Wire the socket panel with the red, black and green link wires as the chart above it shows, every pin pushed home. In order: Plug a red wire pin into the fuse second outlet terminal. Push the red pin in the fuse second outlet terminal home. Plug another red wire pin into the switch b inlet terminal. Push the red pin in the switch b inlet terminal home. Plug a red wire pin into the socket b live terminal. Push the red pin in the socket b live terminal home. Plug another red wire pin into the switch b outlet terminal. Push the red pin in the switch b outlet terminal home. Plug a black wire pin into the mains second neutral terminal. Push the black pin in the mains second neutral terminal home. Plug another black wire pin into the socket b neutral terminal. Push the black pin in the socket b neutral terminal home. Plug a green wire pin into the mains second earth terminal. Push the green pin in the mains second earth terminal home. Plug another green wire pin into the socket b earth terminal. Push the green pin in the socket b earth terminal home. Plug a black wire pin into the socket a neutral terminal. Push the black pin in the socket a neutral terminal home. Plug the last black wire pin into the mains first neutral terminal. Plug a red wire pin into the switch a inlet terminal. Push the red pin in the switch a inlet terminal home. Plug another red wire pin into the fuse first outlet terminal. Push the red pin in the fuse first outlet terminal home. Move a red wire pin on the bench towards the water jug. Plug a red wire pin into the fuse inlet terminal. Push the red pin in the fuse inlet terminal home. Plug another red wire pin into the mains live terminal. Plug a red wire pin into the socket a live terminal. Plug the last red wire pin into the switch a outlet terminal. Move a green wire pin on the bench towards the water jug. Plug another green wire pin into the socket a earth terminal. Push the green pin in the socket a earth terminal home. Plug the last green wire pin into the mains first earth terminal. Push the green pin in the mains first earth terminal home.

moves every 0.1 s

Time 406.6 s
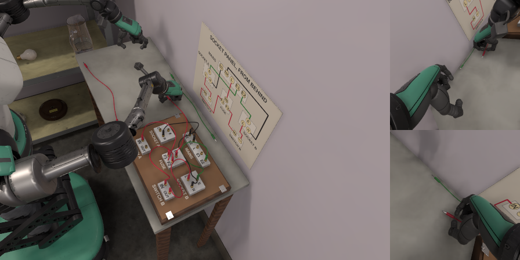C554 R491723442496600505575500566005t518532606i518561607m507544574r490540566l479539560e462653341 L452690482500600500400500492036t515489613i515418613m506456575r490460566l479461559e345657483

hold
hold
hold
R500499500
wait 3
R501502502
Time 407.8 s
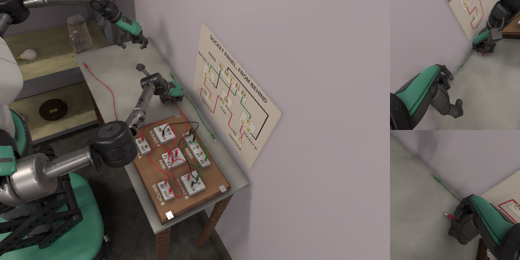C554 R493726444496600506576499565005t518532606i518561607m507544574r490540566l479539560e462655343 L452690482500600500400500492036t515489613i515418613m506456575r490460566l479461559e345657483

R502508502
R502504501500500500500
R501503501
hold
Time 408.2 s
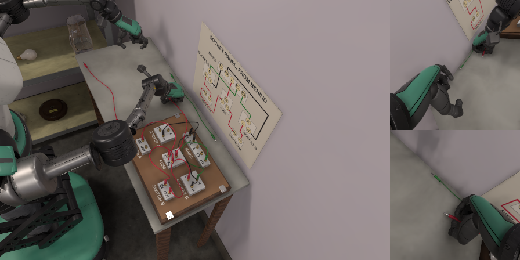C554 R493727445496600505576499566005t518532606i518561607m507544574r490540566l479539560e462656345 L452689482500600500400500492036t515489613i515418613m506456575r490460566l479461559e345657483

Rt500500501
R500502500i499501501
hold
Rt500502501i500498501
Rt500504501i500496501
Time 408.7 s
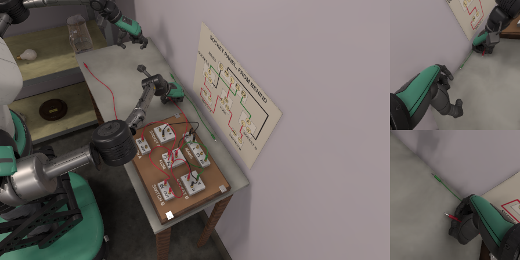C554 R493727445496600506575499566004t517533606i518561608m507544574r490540566l479539560e461656345 L452689481500600500400500492036t515489613i515418613m506456575r490460566l479461559e345657483

R500501500t500504500i500495500
Rt500503500i501495500
Ri500495500
Rt500497500i500499500
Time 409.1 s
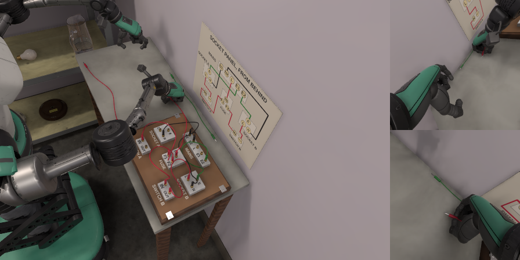C554 R494727445496600506576499566000t517536607i519556608m507544574r490540566l479539560e462656345 L452690482500600500400500492036t515489613i515418613m506456575r490460566l479461559e345657483

Rt500500499i500498499m500500499r500500499l500500499
Rt501503497i501497497m500500497r500500497l501500497
Rt501505497i501496497
Rm500500497r500500497l501501497
